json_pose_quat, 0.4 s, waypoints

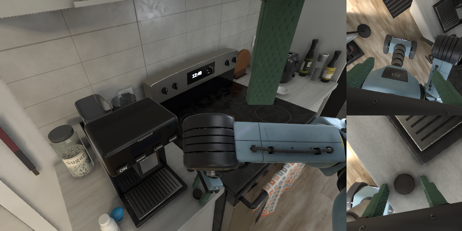R 343 -310 12, 34 14 -93, 37 -93 0, 61. L 292 -6 602, 0 0 -100, 0 -100 0, 110. Camera 342 71 679, 15 -78 -60, -99 -12 -8
{"right": {"position": [0.343, -0.310, 0.012], "rotation": [0.037, -0.965, -0.184, -0.186], "gripper": 0.061}, "left": {"position": [0.292, -0.006, 0.602], "rotation": [0.001, 1.000, 0.000, 0.000], "gripper": 0.110}}

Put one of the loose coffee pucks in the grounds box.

{"right": {"rotation": [0.038, -0.965, -0.183, -0.183], "gripper": 0.053}}
